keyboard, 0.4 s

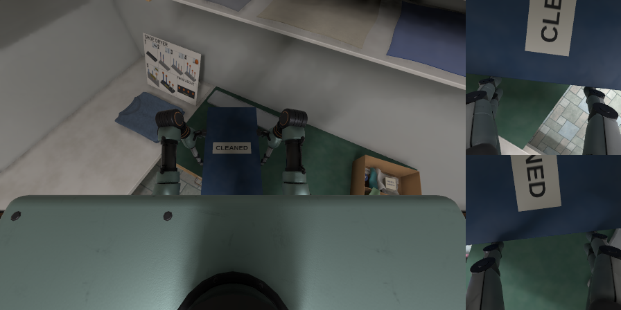R 139 662 329, -28 96 0, 7 2 100, 126, tips 0 -74 146, 12 74 146, -12 74 147. L -148 664 328, 29 96 0, 7 -2 -100, 126, tips 0 75 146, 12 -74 146, -12 -74 146. Base. Head 0 66. Camera 819, 0 91 41, 100 0 0

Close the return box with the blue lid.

R> thumb 0 -1 0 B -11 -10 -2.8
